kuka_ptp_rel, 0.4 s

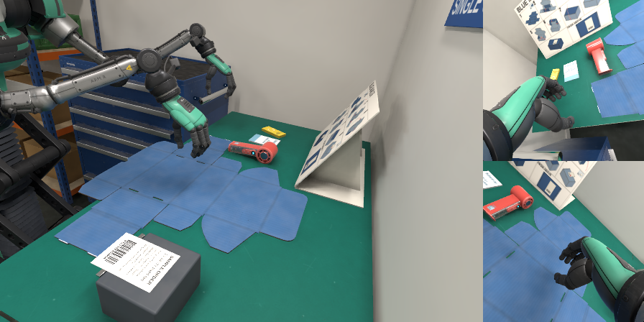R joints 59 6 -38 68 22 -82 36, 639 -34 921, -12 9 -99, 99 -1 -12, 30, tips 15 25 125, 21 69 125, 4 69 125, -12 70 122, -27 72 109. L joints 47 17 9 81 16 -92 -7, 613 361 956, -8 -6 -100, -100 -6 8, 50, tips 15 -15 124, 21 -79 125, 4 -79 125, -12 -80 122, -27 -82 109. Torso joints 271. Base. Camera 854 -653 1244, -11 87 -48, 98 17 9

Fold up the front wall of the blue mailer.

R: PTP_REL {A1 0.04, A2 0.01, A3 0.01, A4 0.12, A5 0.00, A6 -0.11, A7 0.03}
R: GRIP(29.6)
L: PTP_REL {A1 4.10, A2 -3.08, A3 4.29, A4 -10.95, A5 -3.10, A6 3.49, A7 -7.67}
L: GRIP(49.6)
